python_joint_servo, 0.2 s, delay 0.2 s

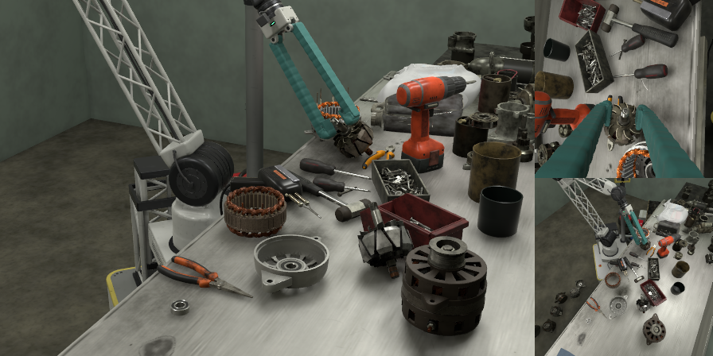R joints -53 -34 137 -20 41 -66, 373 265 95, 54 34 -77, -58 -52 -63, 50. Torso joints 148. Camera 1947 -485 715, -86 31 -41, 34 94 0
arm.servo_j([-0.924, -0.590, 2.392, -0.344, 0.710, -1.150])
arm.gripper.move(0.050)
torso.move(0.148)

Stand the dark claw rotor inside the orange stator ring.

arm.servo_j([-0.931, -0.590, 2.391, -0.351, 0.714, -1.140])
arm.gripper.move(0.010)
